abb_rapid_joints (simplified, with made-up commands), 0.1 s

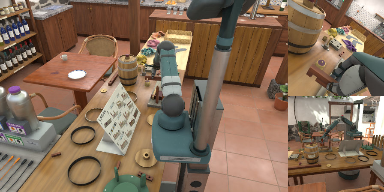R joints 83 54 77 10 15, 166 -703 180, 16 -2 -99, -9 -100 1, 7, tips 16 34 124, 22 55 126, 5 57 125. Torso joints 758. Base. Camera 152 826 1049, 5 -82 -57, -100 -6 0
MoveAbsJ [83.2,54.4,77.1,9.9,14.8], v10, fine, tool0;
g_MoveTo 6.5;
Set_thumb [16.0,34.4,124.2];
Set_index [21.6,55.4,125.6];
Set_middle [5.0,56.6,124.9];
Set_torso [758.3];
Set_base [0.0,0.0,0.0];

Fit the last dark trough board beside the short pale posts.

MoveAbsJ [83.3,54.3,77.2,9.9,14.7], v300, fine, tool0;
g_MoveTo 0.0;
Set_thumb [20.0,55.4,116.2];
Set_index [20.1,40.5,119.6];
Set_middle [5.0,50.0,122.0];
Set_base [19.4,-0.7,-4.7];
